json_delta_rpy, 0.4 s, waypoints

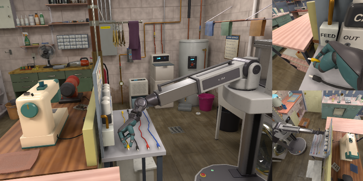R 776 340 38, -19 63 -75, 98 15 -12, 0, tips 15 37 122, 16 62 122, 7 32 72, -8 29 66, -17 31 58. Base. Camera 727 1209 591, 0 -96 -30, -100 1 -4

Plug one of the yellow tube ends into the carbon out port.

{"arm": {"position": {"x": -2.6, "y": -33.5, "z": 19.2}, "rotation": {"roll": -0.9, "pitch": -0.7, "yaw": -14.1}, "thumb": {"thumb_x": 2.2, "thumb_y": 11.1, "thumb_z": -4.1}, "index": {"index_x": 1.5, "index_y": -9.0, "index_z": -2.0}, "middle": {"middle_x": 0.0, "middle_y": 0.1, "middle_z": -0.5}, "ring": {"ring_x": -1.0, "ring_y": 0.1, "ring_z": -2.0}, "little": {"little_x": 0.4, "little_y": 0.2, "little_z": 0.6}}, "base": {"forward": -0.1, "left": 0.2, "turn_left": 0.0}}
